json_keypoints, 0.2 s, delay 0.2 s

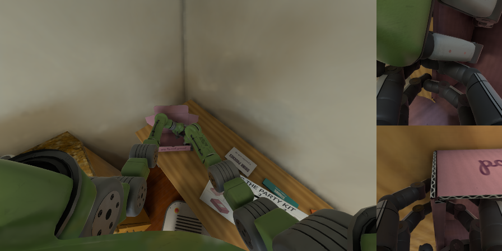R 561 73 26, 23 9 -97, -23 97 4, 12, tips 19 -12 146, 18 16 145, -18 11 146, -18 -12 146. L 607 87 75, 19 -69 -70, -18 68 -71, 0, tips 19 -15 134, 18 -19 151, -18 -19 150, -18 -15 134. Base. Camera 101 13 863, 59 10 -80, 16 -99 0
{"right": {"points": [532.6, 61.8, 142.5, 564.3, 57.3, 25.8, 556.9, 88.7, 27.0], "thumb": [18.5, -12.4, 145.6], "index": [18.4, 15.9, 145.1], "middle": [-18.4, 10.8, 145.9], "ring": [-18.4, -11.7, 146.0]}, "left": {"points": [583.9, 169.2, 159.2, 605.3, 93.7, 67.9, 609.0, 80.1, 82.1], "thumb": [18.8, -15.3, 133.7], "index": [18.4, -18.8, 150.9], "middle": [-18.4, -18.8, 150.4], "ring": [-18.4, -14.5, 134.1]}, "base": [0.0, 0.0, 0.000]}

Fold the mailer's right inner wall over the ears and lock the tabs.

{"right": {"points": [534.3, 62.4, 141.2, 565.5, 58.3, 24.4, 558.3, 89.2, 25.7], "thumb": [18.5, -12.0, 145.4], "index": [18.4, 15.7, 145.0], "middle": [-18.4, 8.8, 144.9], "ring": [-18.4, -8.5, 145.0]}, "left": {"points": [581.2, 165.9, 148.7, 601.9, 90.9, 56.7, 605.6, 77.2, 70.9], "thumb": [18.8, 2.3, 145.9], "index": [18.4, -1.4, 145.0], "middle": [-18.4, -3.8, 145.4], "ring": [-18.4, 1.6, 145.3]}, "base": [-0.1, -0.1, 0.000]}
